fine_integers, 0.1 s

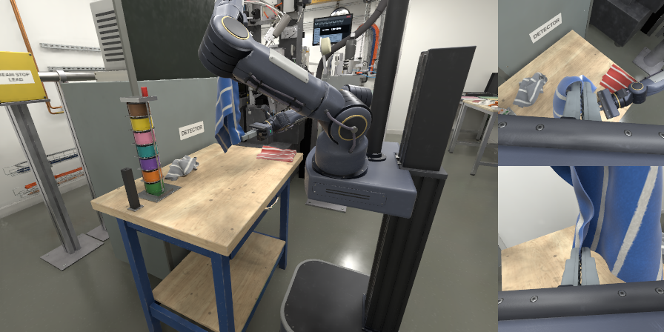R 467 -3 995, 47 86 -19, 88 -48 -2, 2. L 491 40 1333, 44 -58 -69, -78 -62 3, 2. Base. Camera 12 847 1247, 42 -83 -37, -90 -44 -3
46749,-339,99519,-17392,-10118,-14200,189,49058,3979,133330,23399,-11100,9916,189,0,0,0

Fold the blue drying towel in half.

46421,-1372,100533,-17630,-10512,-13117,0,48377,4683,132505,24657,-9454,9672,7,9,-2,-2
